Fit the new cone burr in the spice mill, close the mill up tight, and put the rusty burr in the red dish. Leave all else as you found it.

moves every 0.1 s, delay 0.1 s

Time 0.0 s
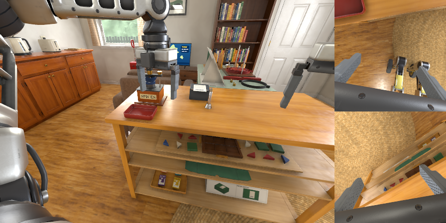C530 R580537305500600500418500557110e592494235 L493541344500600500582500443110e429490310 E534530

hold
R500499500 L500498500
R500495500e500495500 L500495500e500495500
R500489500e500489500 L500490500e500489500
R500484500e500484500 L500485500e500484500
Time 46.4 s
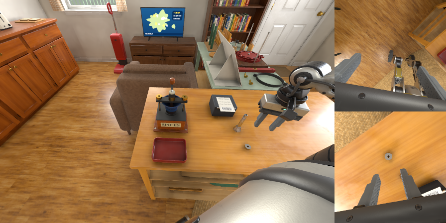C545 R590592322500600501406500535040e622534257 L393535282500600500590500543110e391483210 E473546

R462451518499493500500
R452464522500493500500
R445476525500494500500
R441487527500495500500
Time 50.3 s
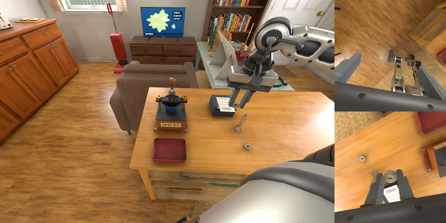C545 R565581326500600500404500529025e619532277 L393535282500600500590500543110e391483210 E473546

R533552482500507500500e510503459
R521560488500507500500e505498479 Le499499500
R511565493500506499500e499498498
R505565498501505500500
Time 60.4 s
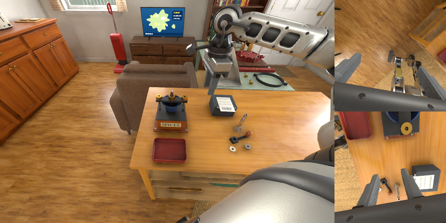C545 R534574350501600500497500600042e591528315 L393535282500600500590500543110e391483210 E473546

R441503523501504501500
R444507523501504500500
R458519518501504500500
R480535509501503501500
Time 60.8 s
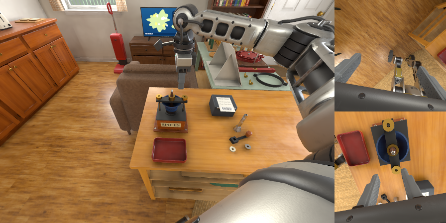C545 R509577360501600500504500600042e570529325 L393535282500600500590500543110e391483210 E473546

R496541503500502501500
R502535501
R501525500
R501518500
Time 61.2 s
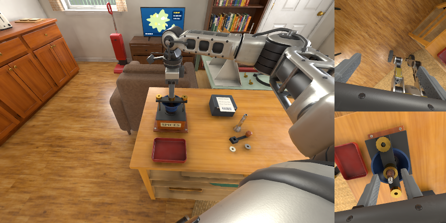C545 R506592361500600500507500600042e569535326 L393535282500600500590500543110e391483210 E473546

R501511500
hold
R500501500501500500481
R500500500
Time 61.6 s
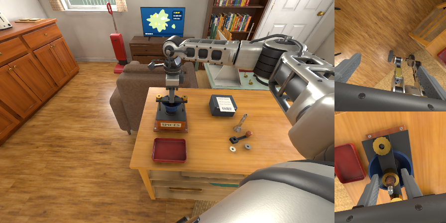C545 R506596361500600500507500600042e569536326 L393535282500600500590500543110e391483210 E473546

hold
hold
hold
R500500500500500500493
R500500500500500500504
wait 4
R500487500
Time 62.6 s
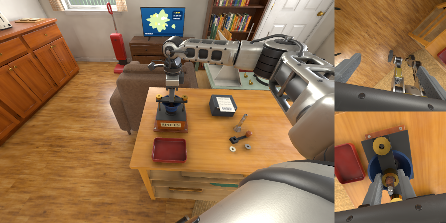C545 R506596361500600501507499600029e569536326 L393535282500600500590500543110e391483210 E473546

R500474500
R500467500
R501466498e501483499
R505464493499499500500
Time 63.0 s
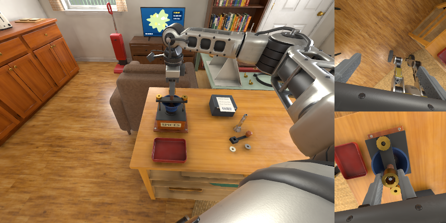C545 R507583361500600501507499600029e570531326 L393535282500600500590500543110e391483210 E473546

R511466484
R522479467500498500500
R534494451500498500500
R538504444499498500500
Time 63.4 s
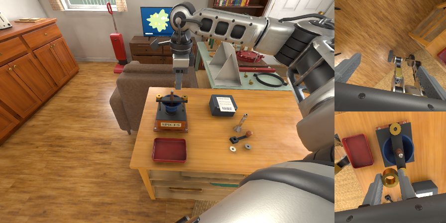C545 R516574348500600501504499600029e582527320 L393535282500600500590500543110e391483210 E473546

R538512445499498500500
R534526450499497499500
R529541457499497499500
R520554470499497500500
